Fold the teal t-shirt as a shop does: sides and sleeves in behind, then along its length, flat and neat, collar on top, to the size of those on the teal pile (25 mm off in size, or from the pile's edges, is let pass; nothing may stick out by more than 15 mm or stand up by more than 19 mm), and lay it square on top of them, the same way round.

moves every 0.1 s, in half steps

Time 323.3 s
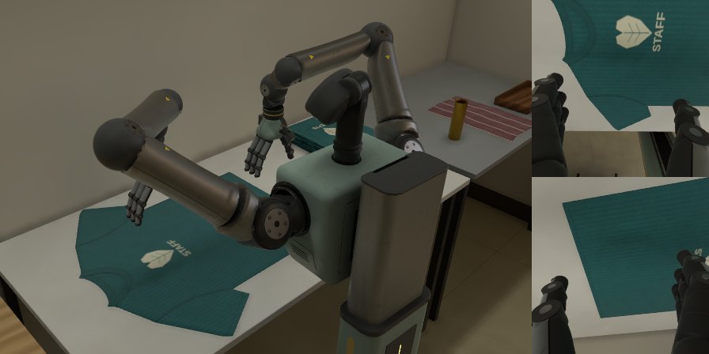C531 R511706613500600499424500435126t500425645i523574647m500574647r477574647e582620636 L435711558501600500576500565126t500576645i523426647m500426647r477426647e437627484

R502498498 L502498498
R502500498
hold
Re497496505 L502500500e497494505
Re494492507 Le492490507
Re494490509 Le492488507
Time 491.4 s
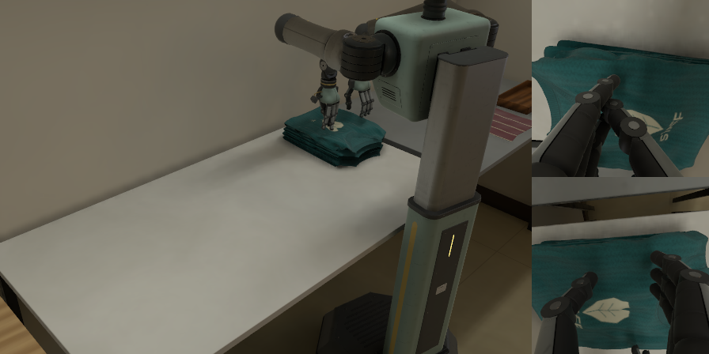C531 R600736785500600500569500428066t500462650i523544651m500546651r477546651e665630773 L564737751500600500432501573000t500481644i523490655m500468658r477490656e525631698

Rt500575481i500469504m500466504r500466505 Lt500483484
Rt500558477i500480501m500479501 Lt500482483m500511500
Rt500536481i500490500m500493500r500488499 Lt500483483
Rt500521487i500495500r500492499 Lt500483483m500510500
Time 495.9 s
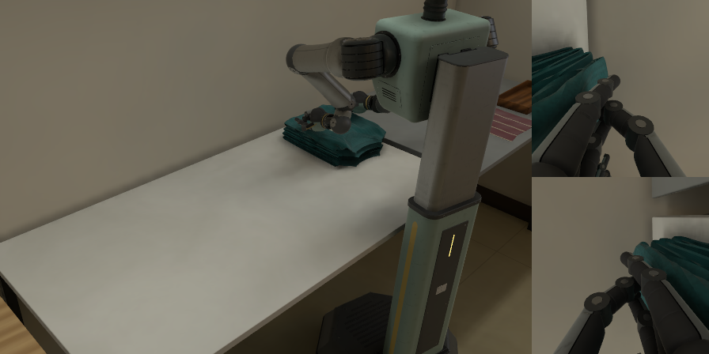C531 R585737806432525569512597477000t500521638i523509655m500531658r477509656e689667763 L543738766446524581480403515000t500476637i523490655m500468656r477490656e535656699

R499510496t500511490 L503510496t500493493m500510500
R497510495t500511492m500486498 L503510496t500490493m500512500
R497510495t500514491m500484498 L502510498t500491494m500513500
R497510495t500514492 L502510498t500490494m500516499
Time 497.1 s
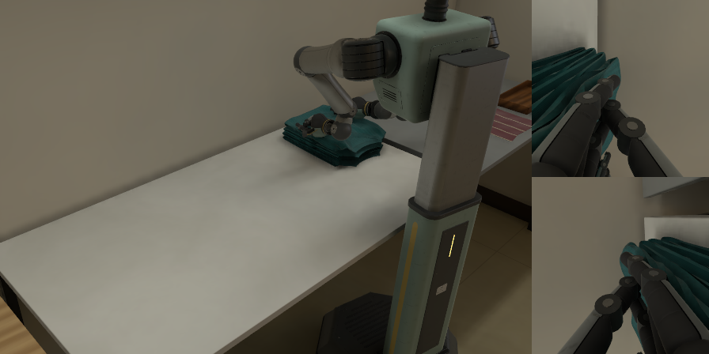C531 R585743805432524570511597478000t500521642i523509655m500531658r477509656e686671762 L545744766446523581480403515000t500477642i523490655m500468658r477490656e541658701

Rm500461493 L500506498m500535494
Rt500515490m500459491 L500506498t500484489m500537494
Rt500516489m500457490 Lt500483488m500539493
Rm500455489 Lm500541492
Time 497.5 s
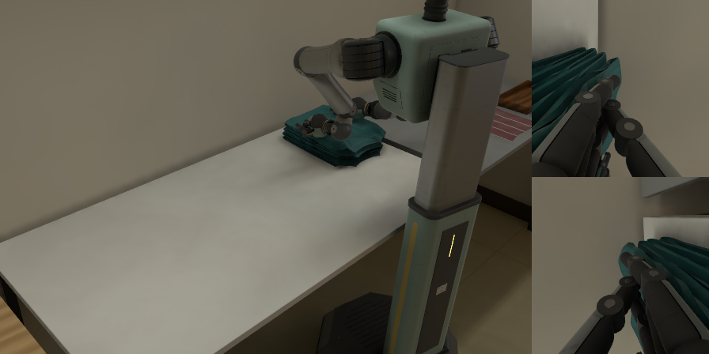C531 R585744805432524569512597477000t500520644i523509655m500529658r477509656e686671762 L545744767446523581480403515000t500480644i523490655m500470658r477490656e541658701

Rt500515490m500453488 Lt500482488m500551486
Rm500451487 Lt500483489m500553485
R497506495m500449485 L500506498t500482488m500555484
R497508495m500448484 L500508498t500484489m500556483
R497510495m500446482 L500510498t500483488m500556482
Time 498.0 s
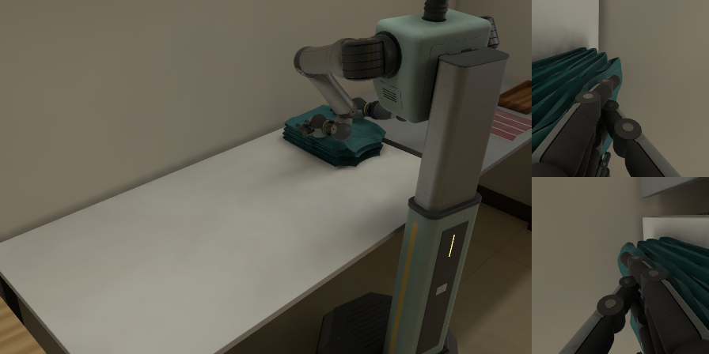C531 R585744805432524570512597477000t500519644i523509655m500528658r477509656e685671762 L545745766446523581480403515000t500480644i523490655m500471658r477490656e541659701

R497514495m500444481 L500512500t500484489m500556481
Rt500516490m500444480 L500510500498500498500t500481487m500556480
Rm500444479 L500508500t500481487m500556480
Rm500443479 Lt500480486m500556479
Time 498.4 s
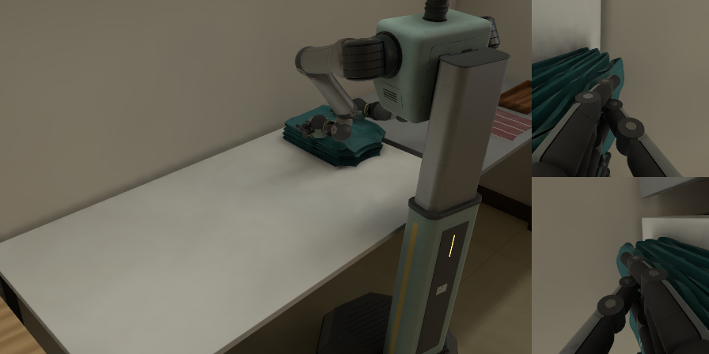C531 R585745805432524570511597477000t500517645i523509655m500526658r477509656e685672761 L545745766447524581480403515000t500483645i523490655m500474658r477490656e542659702

Rm500443478 Lt500481487
Ri500500501m500443477 Lt500479486m500557478
Lt500480487m500557477
Lt500479486m500557477
Rm500443477 Lt500481487
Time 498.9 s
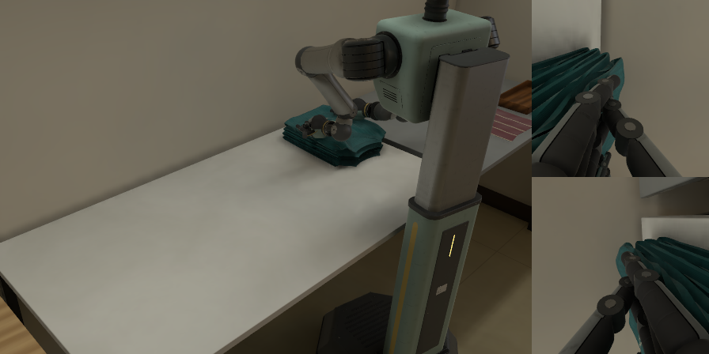C531 R585745805432524570512597477000t500517645i523510656m500525658r477509656e685672761 L545745766447524581480403515000t500483645i523490655m500475658r477490656e542659702

Ri500499499 Lt500480487
Lt500481488
Lt500479486
Lt500481487
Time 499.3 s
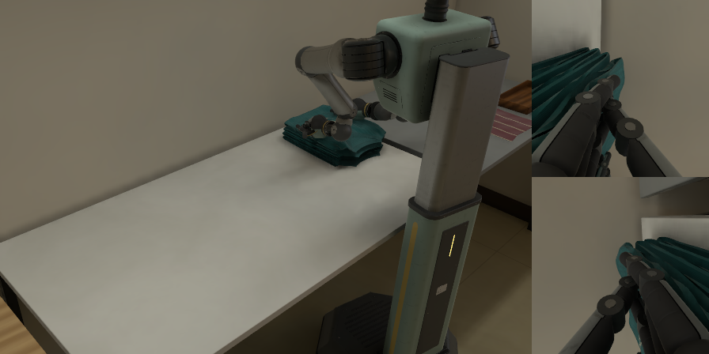C531 R585745805432524570512597477000t500517645i523509655m500525658r477509656e685672761 L545745766447524581480403515000t500483645i523490655m500475658r477490656e542658702

Lt500480487
Lt500481488
R497510495 L500510500t500479486
R497512495 L500514500t500481487
L500516500t500480487
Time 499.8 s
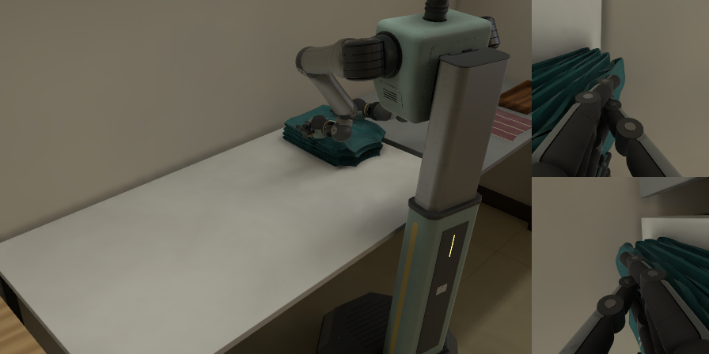C531 R585745805432524570511597477000t500517645i523509655m500525658r477509656e685672761 L545746766447524581480403515000t500483645i523490655m500475658r477490656e542659702

R495512497 Lt500481488
Lt500478486m500556477
Lt500480487
Lt500478486
Lt500480487
Lt500479486
Lt500479487
Lt500478486
Ri500501501 Lt500479486
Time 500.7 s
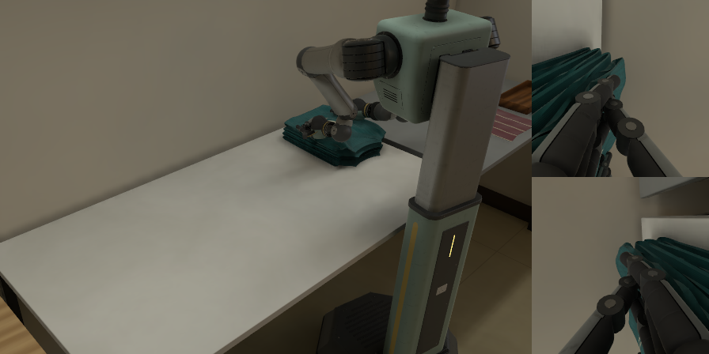C531 R585745805432524570511597477000t500517645i523509655m500525658r477509656e685672761 L545746766447524581480403515000t500484646i523491655m500477658r477490656e543659702

R497506495 L500506500t500478486
R497498495 L500498500t500479487
R495492495 L500490502t500478486
R497486495i500501500 L500484500t500480487
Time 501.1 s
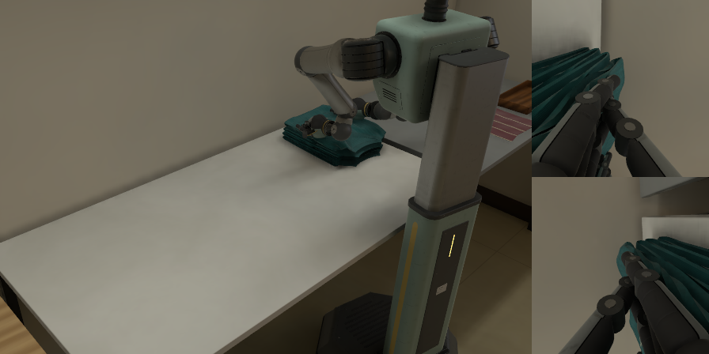C531 R585744805432525569512597477000t500517645i523510656m500526658r477509656e686671762 L545745767447525581480403516000t500483645i523491655m500475658r477490656e541658702

R499482496i500502500 L500480498t500480487
R499480496t500517489i500502500 L499478496t500482488
R499478496i500499499 L501478496t500480487m500546486
R500478498m500471494 L501478496t500482488m500525496
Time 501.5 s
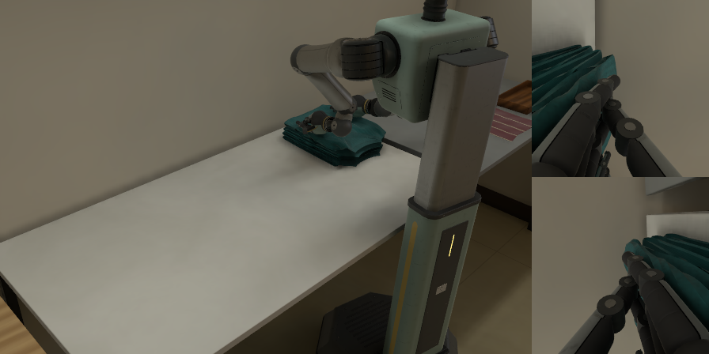C531 R584740805432525569512597477000t500518645i523511656m500526658r477509656e687669763 L545741767447525581479403516000t500482645i523491655m500474658r477490656e538657701

R503474496m500480497 L501472494t500480487m500519497
R505466495m500482498e511478508 L502466490t500483489m500519498
R508462493t500514490m500481498e512474509 L500462488t500484489m500520498
R508462491 L503462486502500500500t500487490
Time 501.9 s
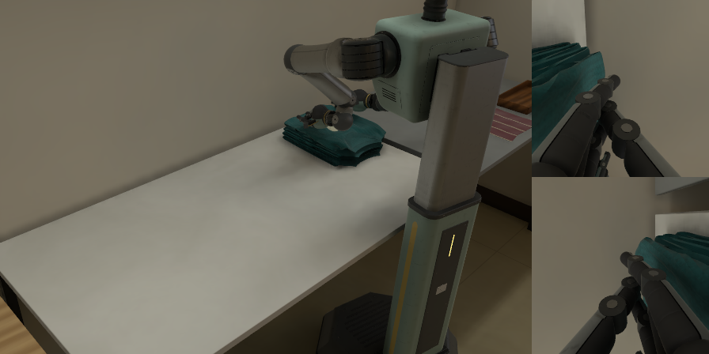C531 R585734804432525569512597477000t500522643i523509655m500533658r477509656e690665764 L545734766447525581479403516000t500477642i523491655m500466658r477490656e532656698

R513474486t500511490m500479498 L510472482t500488490m500522498
R521488480 L517488475t500488488
R528496471t500512488m500480499 L525496468t500486487m500521499e479530473
R534498466m500481499 L529496461t500485486m500519499e479530473
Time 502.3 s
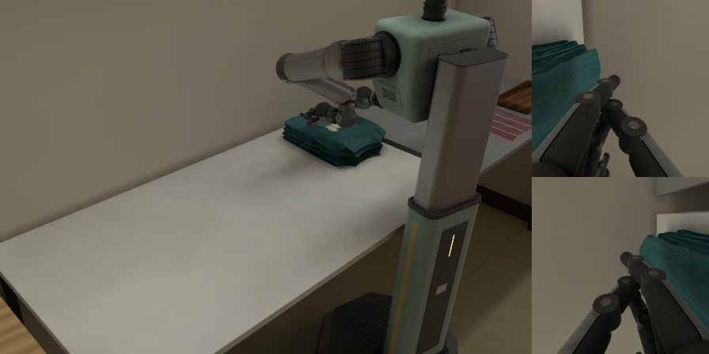C531 R590730801432525569512597477000t500521642i523509655m500532658r477509656e695663763 L549731761446525581479403516000t500479642i523491655m500468658r477490656e526663691

R538498463t500513487m500485499e537512481 L532494456t500484485m500516499e484536470
R539496461t500514486m500482499e539514480 L532494456t500485485m500519499e492540472
R539496461t500518483 L531496457t500485485m500518499e496538473
R536496465t500516484m500484499 L531496459t500483482m500517499e499536475
